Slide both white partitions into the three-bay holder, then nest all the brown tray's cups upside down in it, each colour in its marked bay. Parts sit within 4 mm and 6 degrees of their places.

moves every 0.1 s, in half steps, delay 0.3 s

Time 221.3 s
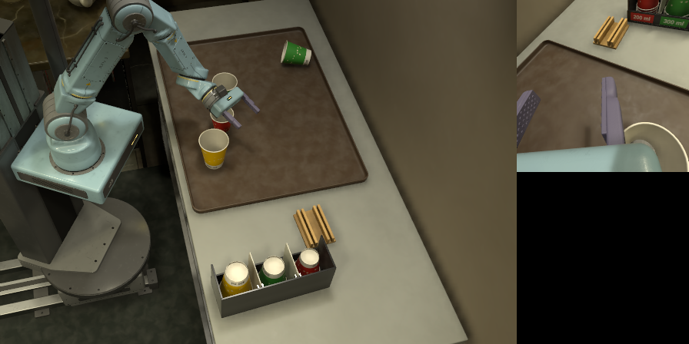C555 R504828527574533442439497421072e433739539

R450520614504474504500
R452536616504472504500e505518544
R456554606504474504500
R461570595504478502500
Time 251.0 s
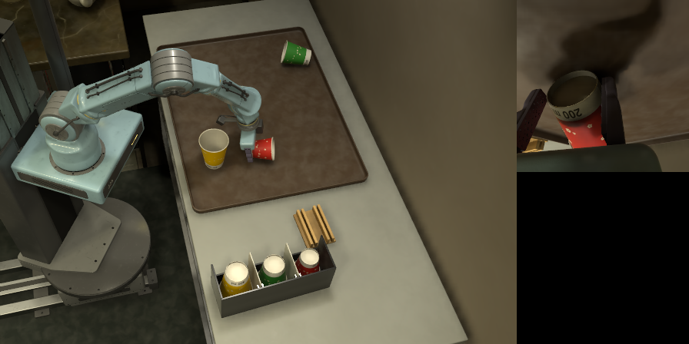C555 R516873539517599498508500600063e462763509

R500500502500500500500
hold
hold
R500500500500500500496
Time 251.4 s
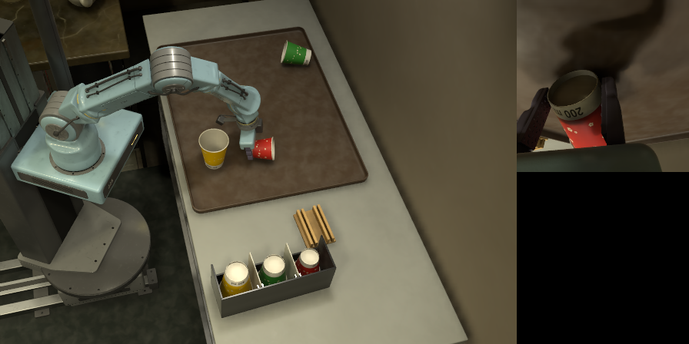C555 R516873539517598498508501600055e461763510

hold
hold
hold
hold
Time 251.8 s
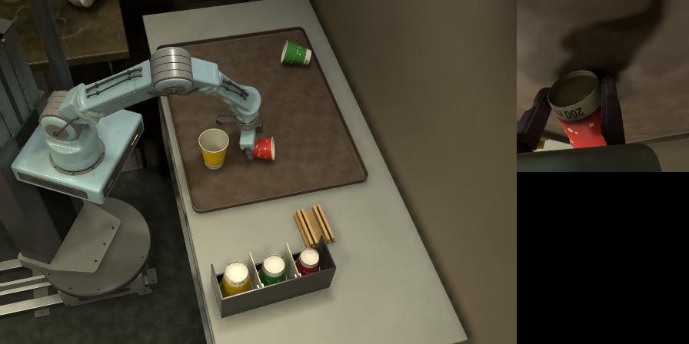C555 R516873539517598498508501600052e461763510

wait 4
R503466488
R508432473498496500500
R516416443486484497500
R524424418472470496500
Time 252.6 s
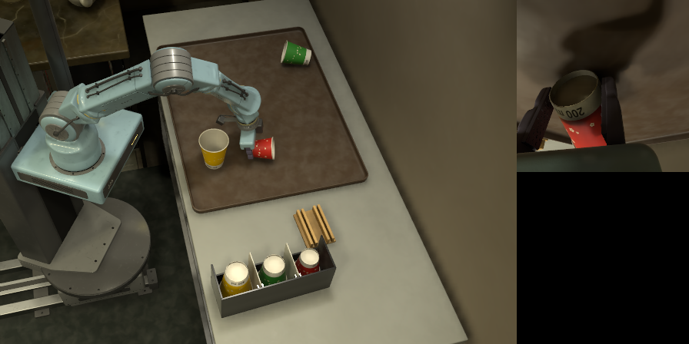C555 R517871538517598498508501600051e460762509

R527436406458458495500e472470498
R525452406448450498500e483480513
R527462408440448502500e492488523
R527468408438448509500e498494526
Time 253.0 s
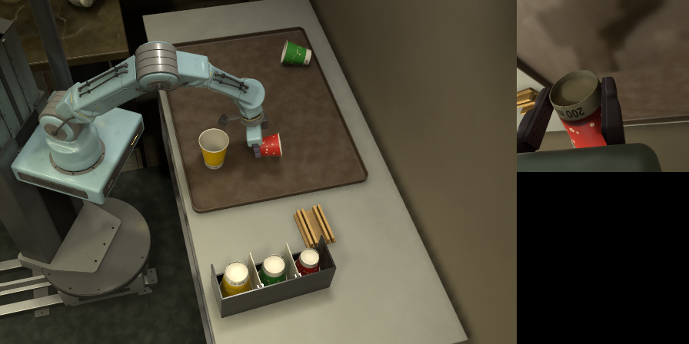C555 R521854522521596483488520597051e452754505

R527468404437450513500
R527468406437454517500
R527468408437458521500
R527468406436460527500
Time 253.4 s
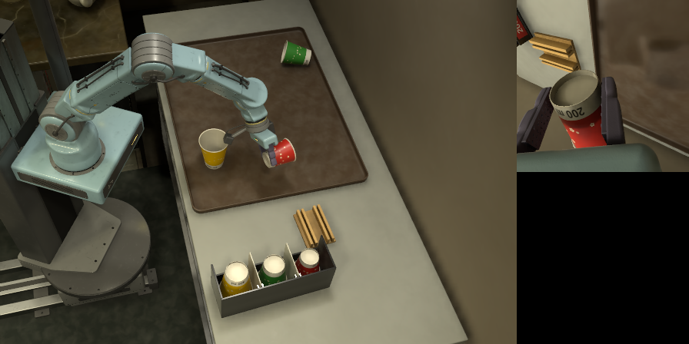C555 R526846502529583451452556568051e451752510

R527468408434464531500
R525468410434470533500
R525466408432474535500
R525466408433478539500
